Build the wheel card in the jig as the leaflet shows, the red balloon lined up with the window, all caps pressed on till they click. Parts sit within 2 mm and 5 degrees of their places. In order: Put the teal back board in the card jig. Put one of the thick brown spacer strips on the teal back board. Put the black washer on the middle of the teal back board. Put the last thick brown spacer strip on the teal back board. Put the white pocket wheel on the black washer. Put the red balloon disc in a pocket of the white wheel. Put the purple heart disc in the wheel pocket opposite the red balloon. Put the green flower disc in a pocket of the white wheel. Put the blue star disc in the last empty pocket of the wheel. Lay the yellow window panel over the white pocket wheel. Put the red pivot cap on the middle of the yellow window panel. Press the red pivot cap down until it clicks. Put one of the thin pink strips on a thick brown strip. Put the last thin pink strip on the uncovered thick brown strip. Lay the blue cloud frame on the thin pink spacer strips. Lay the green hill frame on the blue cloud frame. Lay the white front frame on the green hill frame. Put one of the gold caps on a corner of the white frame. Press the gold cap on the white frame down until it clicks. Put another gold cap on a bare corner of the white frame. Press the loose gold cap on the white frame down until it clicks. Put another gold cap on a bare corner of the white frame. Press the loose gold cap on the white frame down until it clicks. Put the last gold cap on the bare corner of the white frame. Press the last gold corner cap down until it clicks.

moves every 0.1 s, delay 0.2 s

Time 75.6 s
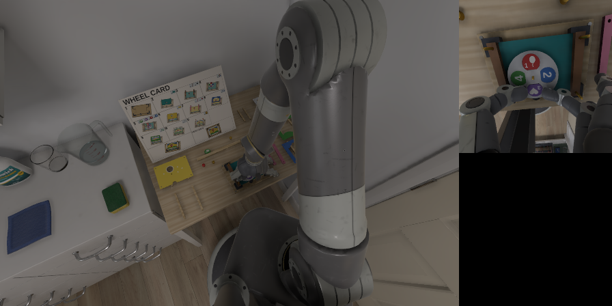C562 R514707332499600503596500529025t500474658i530611666m500522660r470611667e523542309 E520562

Ri500508494r500508494
Ri500506495r500505496
R500499500r500503497
R500496500i500502498r500502499
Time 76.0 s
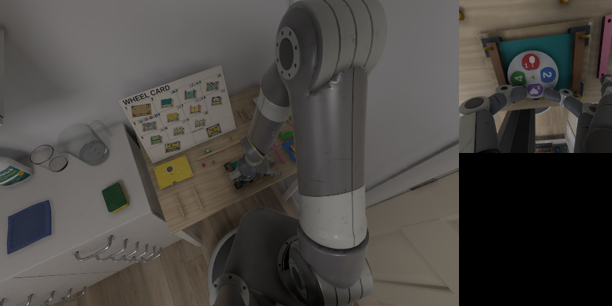C562 R514707332499600503596500529027t500473658i530622659m500524660r470623658e523542309 E520562

R500494500
R499487500
R496481503
R484482511500499500500
